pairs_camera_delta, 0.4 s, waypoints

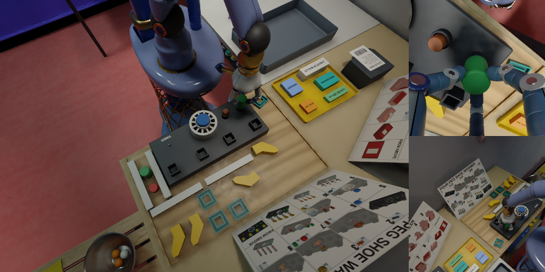R 135 -132 707, 6 40 92, 82 -54 18, 28, tips 0 -23 146, 19 10 146, -18 10 146. Base. Camera 726, -6 -40 -92

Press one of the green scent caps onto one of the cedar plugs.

position x=+1 y=+4 z=+9 rotation rx=+0.5 ry=+0.2 rz=+0.0 grip=-15 thumb thumb_x=+0 thumb_y=+21 thumb_z=-10 index index_x=-22 index_y=-16 index_z=-14 middle middle_x=+24 middle_y=-16 middle_z=-17 | base forward=+1 left=+0 turn_left=+0.0
